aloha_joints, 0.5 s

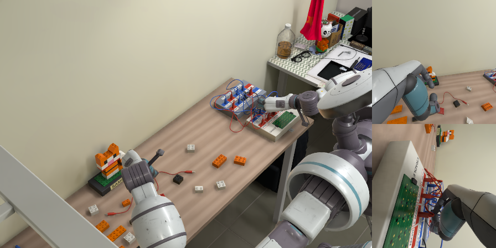R joints 78 82 -78 132 -11 -44 30, 652 -374 74, 70 -47 -54, 61 78 11, 0, tips 24 49 134, 27 72 136, 8 54 93. L joints 38 71 10 115 92 -68 35, 637 401 277, 1 -58 -82, -100 0 -1, 6, tips 24 -39 133, 26 -77 135, 9 -54 93. Torso joints 422. Camera -244 1157 1560, 50 -54 -68, -74 -67 -1
[0.671, 1.233, 0.173, 2.001, 1.608, -1.181, 0.605, 0.05, 0.024, -0.039, 0.133, 0.026, -0.077, 0.135, 0.009, -0.054, 0.093, 1.359, 1.436, -1.368, 2.304, -0.191, -0.775, 0.517, 0.00, 0.024, 0.049, 0.134, 0.027, 0.072, 0.136, 0.008, 0.054, 0.093, 0.422]

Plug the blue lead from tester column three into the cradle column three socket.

[0.676, 1.234, 0.167, 2.000, 1.607, -1.180, 0.607, 0.05, 0.024, -0.039, 0.133, 0.026, -0.077, 0.135, 0.009, -0.054, 0.093, 1.342, 1.426, -1.371, 2.286, -0.220, -0.770, 0.537, 0.00, 0.027, 0.062, 0.125, 0.030, 0.057, 0.128, 0.008, 0.054, 0.087, 0.422]
